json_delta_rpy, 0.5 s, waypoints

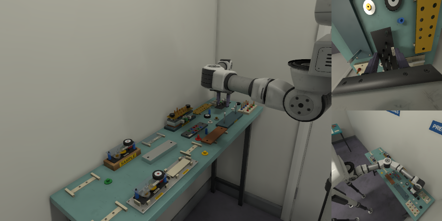R 701 -428 856, 0 0 -100, 100 1 0, 45. Base. Camera 160 734 1347, 60 -70 -39, -78 -63 -5

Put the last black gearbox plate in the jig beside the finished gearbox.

{"arm": {"position": {"x": -16.7, "y": 83.0, "z": 58.1}, "rotation": {"roll": 0.2, "pitch": 0.4, "yaw": 25.1}, "grip": 0.32}, "base": {"forward": 0.1, "left": 0.0, "turn_left": 0.0}}
